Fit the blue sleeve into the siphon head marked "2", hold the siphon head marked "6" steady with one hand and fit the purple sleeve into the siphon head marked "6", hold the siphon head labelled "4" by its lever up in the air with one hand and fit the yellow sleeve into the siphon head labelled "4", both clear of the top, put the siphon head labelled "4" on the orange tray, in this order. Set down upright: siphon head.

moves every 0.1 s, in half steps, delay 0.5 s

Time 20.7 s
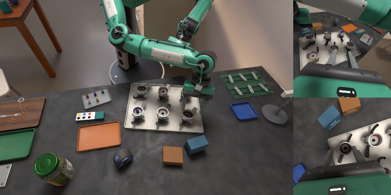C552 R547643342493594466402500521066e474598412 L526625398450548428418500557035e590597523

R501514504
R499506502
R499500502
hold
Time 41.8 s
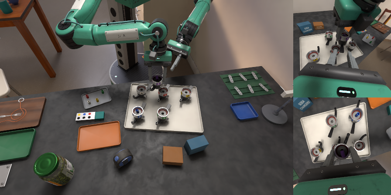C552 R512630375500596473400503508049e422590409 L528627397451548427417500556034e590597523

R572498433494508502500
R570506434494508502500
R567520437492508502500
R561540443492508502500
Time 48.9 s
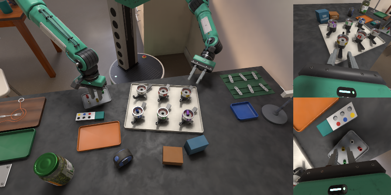C552 R439654369497599487403500524028e378555429 L561647391450550429418500557034e582607522

R499506504 L495520497
R501504504 L498514499
L498506501
L499500504
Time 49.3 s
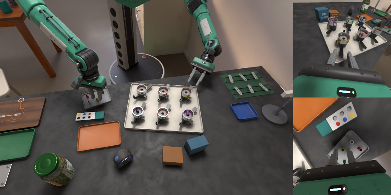C552 R438655369496599486403500524028e378555429 L561652389450550430419499558034e578608520

hold
R499496502500500500472 L499496504499500498466
hold
hold
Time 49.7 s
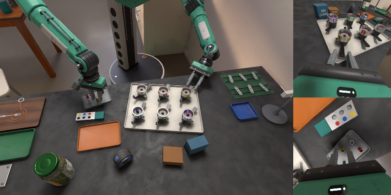C552 R438656369496599486403500524028e378556429 L560656388450550430418499558034e574608518

R501498502
hold
hold
R505476503 L501482504
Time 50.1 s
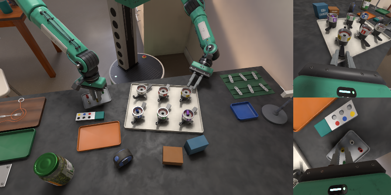C552 R438656369496599486403500524011e378556429 L560656389450550429419500558017e574608518

R515452502 L499468504
R544438502 L499452502498498501500
R571438502 L492444502499496502500
R585440500 L470432498498492501500
R589440499 L442428494500488500500
R588442502 L417436493500486500500
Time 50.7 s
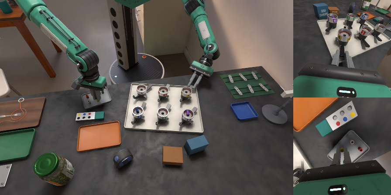C552 R440650369496599486403500524011e378555429 L560652389450551429418500558017e576608519

R588442502 L404450492499486502500
R590442501498500501500 L397472490499488502500
R592440500 L393486489500488500500
R590442501 L395494489500488500500
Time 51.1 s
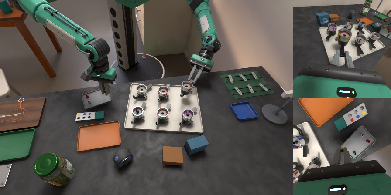C552 R459638368496599487403500524011e382563425 L552638387456550426414500552017e583603521

R588442502e587538462 L397496490499488502500
R588442502 L407496494499488502500
R584444501 L424496497500490500500
R574456504 L447496497500492500500
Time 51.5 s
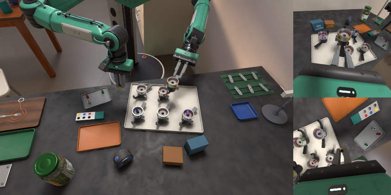C552 R476627368496599487403500524011e395576417 L533634385462550422410500544017e581595516

R557472504498500499500 L466496499
R534502503 L484496501498498501500
R517522501
R505528503
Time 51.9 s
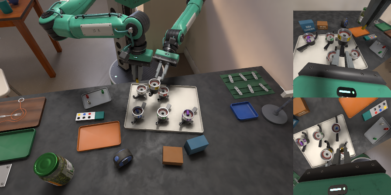C552 R494616367496599487403499524011e413583409 L513633382468550419407500537017e571595510

R501520504
hold
R499500502
hold
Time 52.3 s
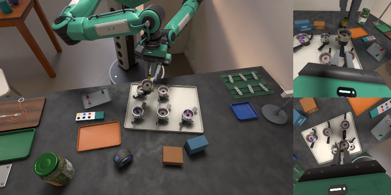C552 R503615367496599486403500524011e422585407 L508633382470550419406500535017e568597509

L499496504500498500500
hold
hold
hold
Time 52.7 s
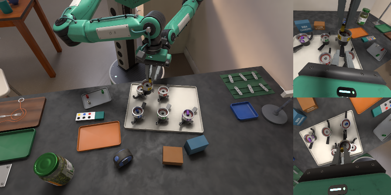C552 R503618367497599486403500524011e421586408 L508633382470550419406500535017e568597509

R488506503501500502500
R480516504502500501500
R484518503
R494514502
R499508502
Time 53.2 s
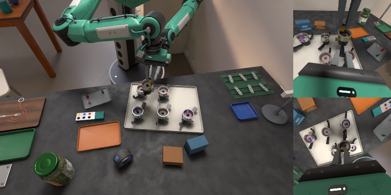C552 R503618367497599486403500524011e421586408 L508633382470550419406500534017e568597509

R499504504
hold
hold
hold
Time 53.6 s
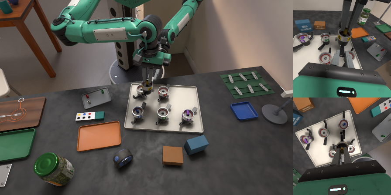C552 R500623367496599487403499524011e419586408 L508633382470550419406500534017e568597509

hold
hold
hold
hold
hold
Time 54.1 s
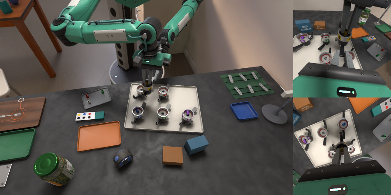C552 R500623367496599487403499524011e418587409 L508633382470550419406500534017e568597509

hold
R501496502
R502496501
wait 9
R499498502502500499500
R499500502
hold
hold
R499498504
R499502502
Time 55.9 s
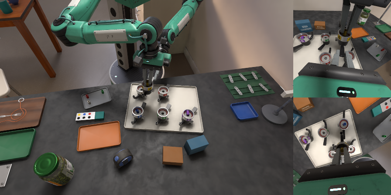C552 R500623367496599487403499524011e419587408 L508633382470550419406500534017e568597509

R499504502502500499500
R501504502504500499500
R501504502504500499500
R499506502504500499500
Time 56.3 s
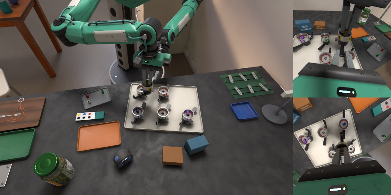C552 R500623367496599488403499524011e419587409 L508633382470550419406500534017e568597509

hold
hold
hold
hold
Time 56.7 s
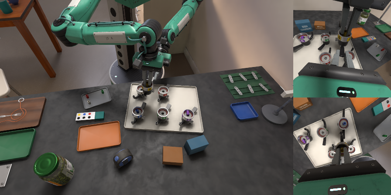C552 R500625367497599490403499524011e419587409 L508633382470550419406500534017e568597509

R501498502
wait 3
R499498504498500501500
R501502504
R501504504498500501500
R501504502
